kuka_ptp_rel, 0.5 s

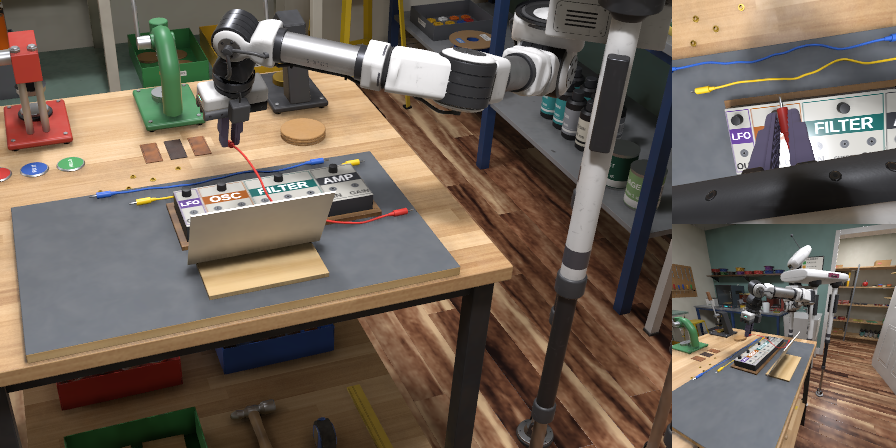R joints -80 106 88 74 62 86 52, 733 350 156, 20 -22 -95, -73 -68 0, 11. Torso joints 644. Base. Camera 131 1635 909, 25 -80 -55, -95 -31 2

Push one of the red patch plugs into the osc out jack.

PTP_REL {A1 12.48, A2 6.40, A3 13.82, A4 -2.31, A5 15.81, A6 12.80, A7 -2.22}
GRIP(0.5)
SET_torso({t1 0.9})
